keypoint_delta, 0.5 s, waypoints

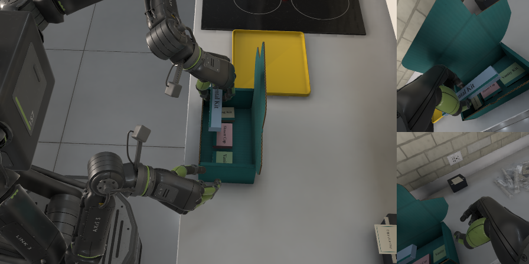R 25 886 525, 56 57 60, 73 0 -68, 14, tips 15 26 124, 15 67 125, 6 43 74, -10 40 66, -22 39 59. L 45 884 738, 1 98 17, -100 0 5, 13, tips 15 -28 124, 15 -65 125, 7 -45 62, -11 -43 56, -22 -41 51. Base. Camera 1023, 0 81 59, 100 0 0

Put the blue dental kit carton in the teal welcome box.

R594458465438502528458502542t500500500i500501500m500500500r500500500l500500500 L526552465514499502489499503t501490497i501510498m500500500r500500500l500500500 B500500500
